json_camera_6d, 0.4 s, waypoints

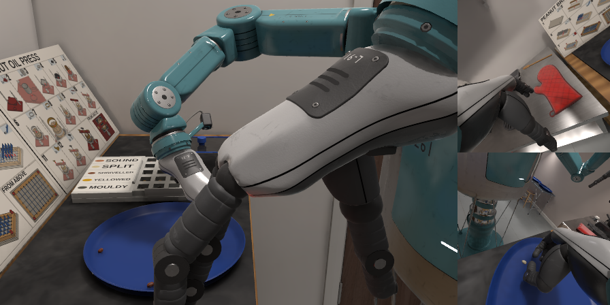R -29 127 679, 15 90 41, 46 30 -84, 4, tips 18 33 106, 18 61 108, 6 43 74. L 32 79 231, 0 94 35, 98 -7 20, 96, tips 15 12 123, 21 -106 124, 4 -106 125. Base. Camera 391, 0 -94 -35
{"right": {"position": [-0.029, 0.127, 0.679], "rotation": [0.875, -0.316, 0.367, 0.460, 0.300, -0.836], "gripper": 0.004, "thumb": [0.018, 0.033, 0.106], "index": [0.018, 0.061, 0.108], "middle": [0.006, 0.043, 0.074]}, "left": {"position": [0.032, 0.079, 0.231], "rotation": [-0.211, -0.345, 0.915, 0.978, -0.072, 0.198], "gripper": 0.096, "thumb": [0.015, 0.012, 0.123], "index": [0.021, -0.106, 0.124], "middle": [0.004, -0.106, 0.125]}, "base": [0.000, 0.000, 0.000]}

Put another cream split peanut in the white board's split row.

{"right": {"position": [-0.030, 0.131, 0.678], "rotation": [0.874, -0.314, 0.372, 0.462, 0.298, -0.835], "gripper": 0.004, "thumb": [0.018, 0.033, 0.106], "index": [0.018, 0.060, 0.108], "middle": [0.006, 0.043, 0.074]}, "left": {"position": [0.032, 0.078, 0.231], "rotation": [-0.211, -0.345, 0.915, 0.978, -0.072, 0.198], "gripper": 0.096, "thumb": [0.015, 0.012, 0.123], "index": [0.021, -0.106, 0.124], "middle": [0.004, -0.106, 0.125]}, "base": [0.000, 0.000, 0.000]}
